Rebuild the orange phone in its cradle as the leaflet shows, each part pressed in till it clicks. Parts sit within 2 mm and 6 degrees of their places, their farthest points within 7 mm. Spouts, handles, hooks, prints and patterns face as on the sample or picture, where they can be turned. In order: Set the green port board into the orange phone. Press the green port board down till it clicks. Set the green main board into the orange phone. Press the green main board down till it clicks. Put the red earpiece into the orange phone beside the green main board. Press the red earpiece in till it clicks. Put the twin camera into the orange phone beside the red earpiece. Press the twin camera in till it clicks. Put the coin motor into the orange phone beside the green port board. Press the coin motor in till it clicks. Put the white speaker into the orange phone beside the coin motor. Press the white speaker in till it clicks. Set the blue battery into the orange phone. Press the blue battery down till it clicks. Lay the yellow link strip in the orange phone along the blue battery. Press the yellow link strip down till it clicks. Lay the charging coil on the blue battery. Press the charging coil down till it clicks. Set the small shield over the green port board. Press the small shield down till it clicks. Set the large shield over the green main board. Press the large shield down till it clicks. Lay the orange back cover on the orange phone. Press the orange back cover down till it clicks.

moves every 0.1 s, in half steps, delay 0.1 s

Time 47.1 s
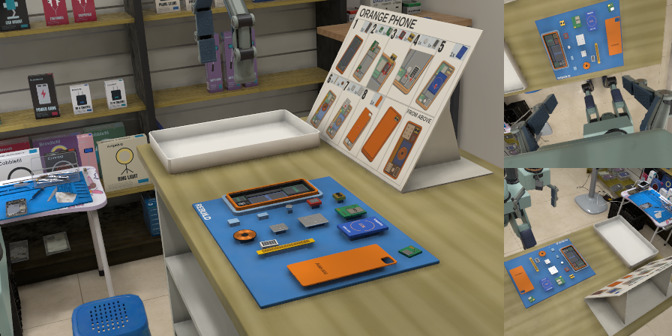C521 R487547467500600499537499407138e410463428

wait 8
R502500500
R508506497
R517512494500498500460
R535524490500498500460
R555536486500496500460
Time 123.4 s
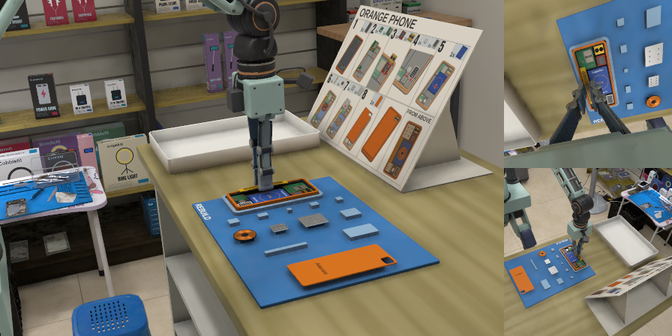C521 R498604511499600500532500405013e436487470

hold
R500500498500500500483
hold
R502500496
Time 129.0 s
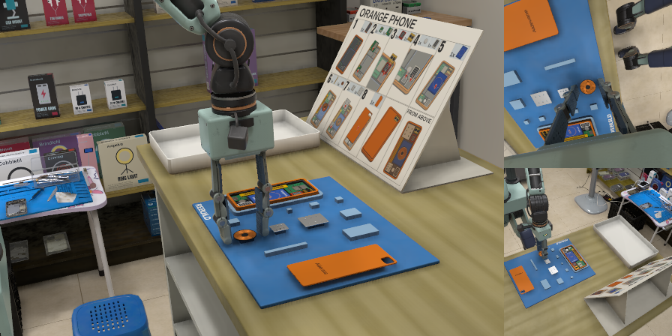C521 R489606469500600500405500468045e426476461

hold
hold
hold
R500496500500500500497
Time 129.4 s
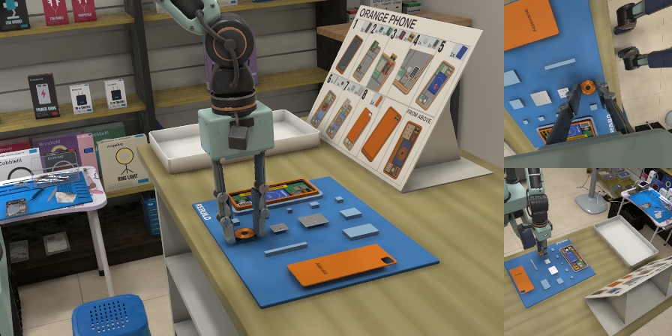C521 R489606469500600500406500467035e426476461

R500492500
R500488500
R500486502
R503486508
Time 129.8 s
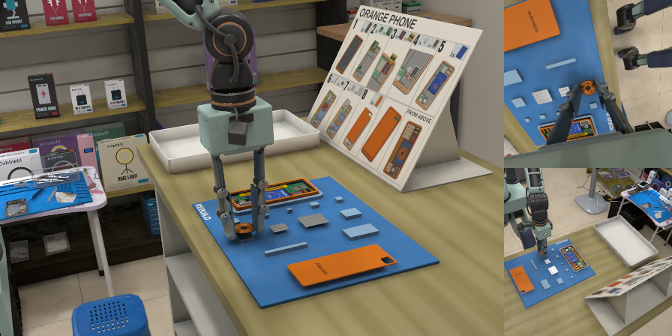C521 R489604469500600500406500467033e425476460

R506486517
R512488535
R516490553
R521494568
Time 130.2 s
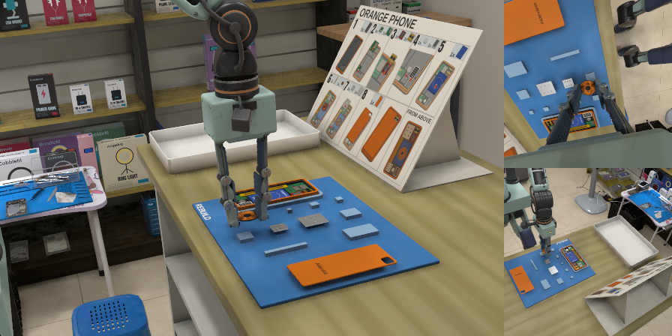C521 R491601475500600500406500467033e424476461

R524496576
R525498580
R523500578
R522504570
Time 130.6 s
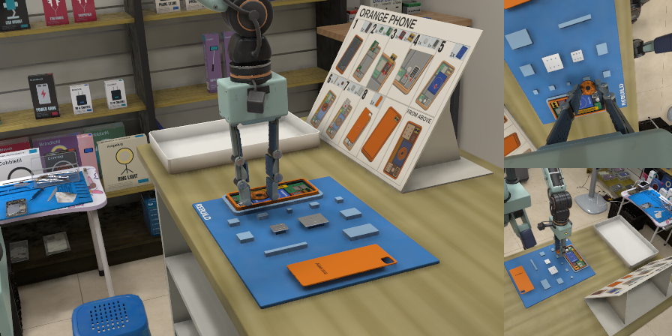C521 R496601491499600499406499467033e426481469

R519508560
R513508543
R509508523
R503508510
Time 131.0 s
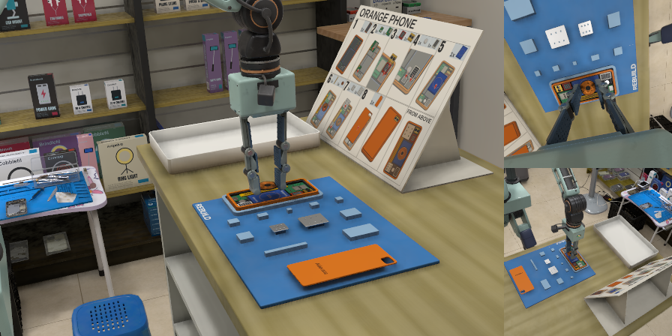C521 R499602503499600499406499467033e428488476

R500508504
R500506500
R500504498
R500502500
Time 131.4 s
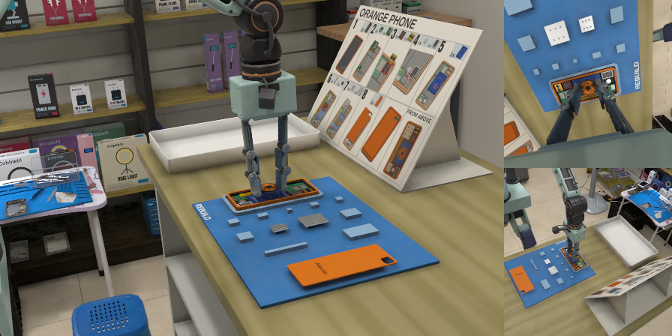C521 R500604504500600499406500467033e429489477

hold
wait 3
R500502500
R502504500
R502506500
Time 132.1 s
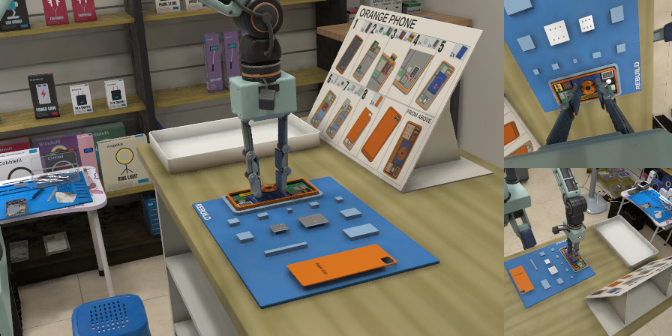C521 R500604504500600500406500467033e429489477

R500506502
R500504500
R500504500
hold
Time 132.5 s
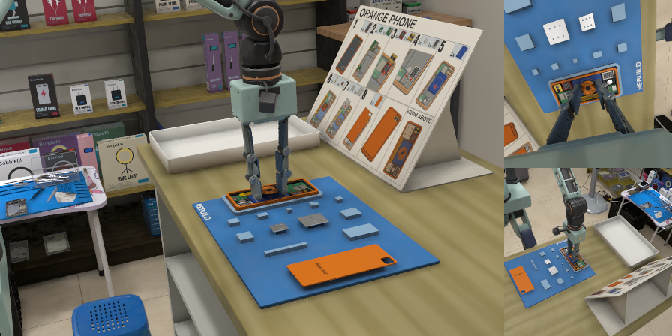C521 R500605504500600500406500467033e430490477

R500500500500500500508
hold
hold
hold
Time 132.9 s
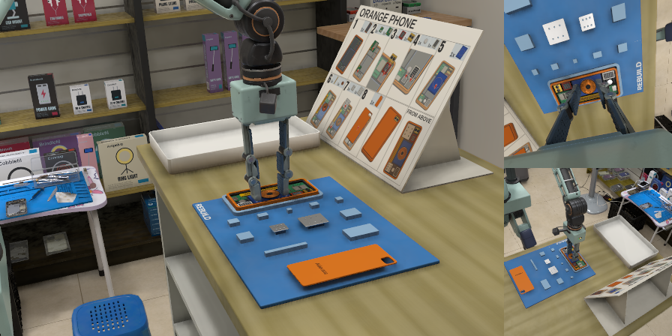C521 R500605504500600500406500467041e430490478

hold
R500496500
R500494500
R500494500
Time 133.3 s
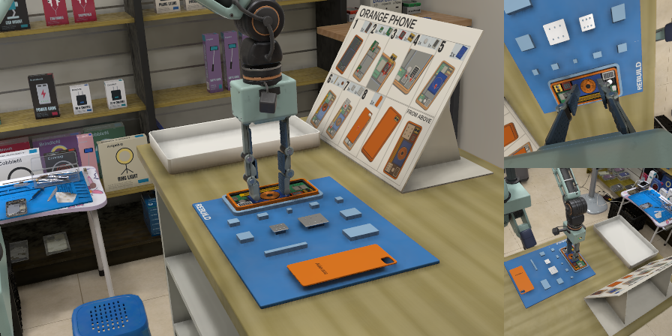C521 R500605504500600500406500467041e430489477

R500498500500500500460
hold
hold
hold
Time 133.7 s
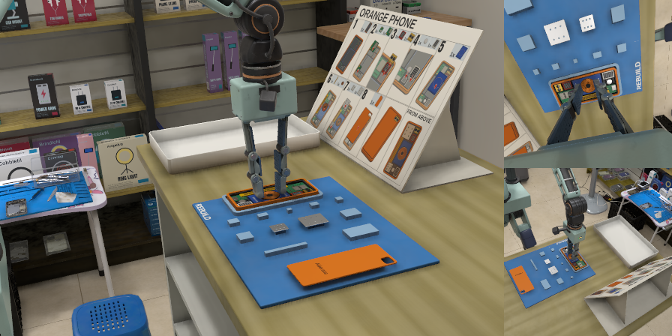C521 R500604504500600500406500467021e430489477

R500500500500502500500
hold
hold
R500506500
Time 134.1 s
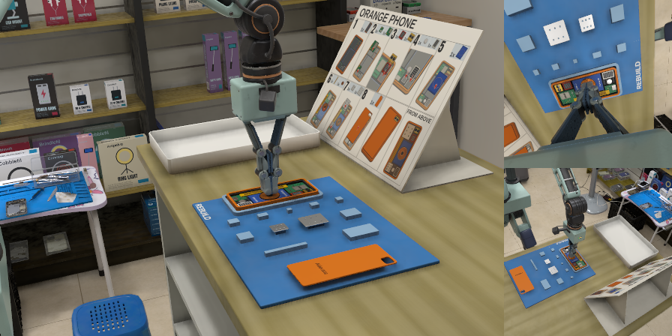C521 R500604504500600500405500468000e430489477

R500510500
R500514500
R500516500
R500520500
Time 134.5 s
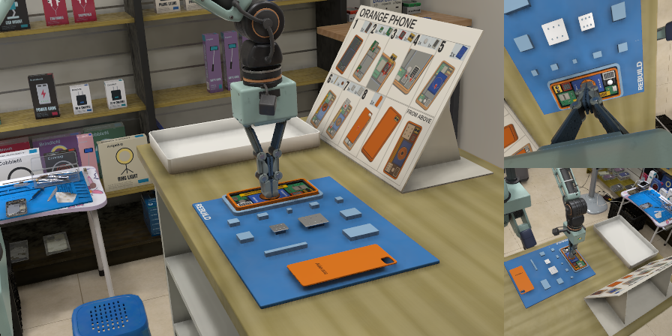C521 R500606504500600500405500468000e430490478

R500528500
R502532502
R502536502
hold
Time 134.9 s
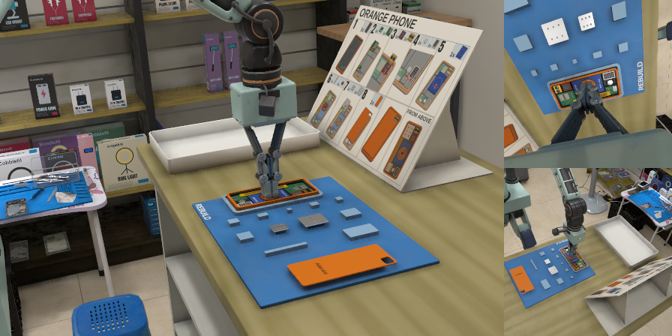C521 R500606504500600500405500468000e431490478

R500534502
R500520500
R500506500
R500504500
hold
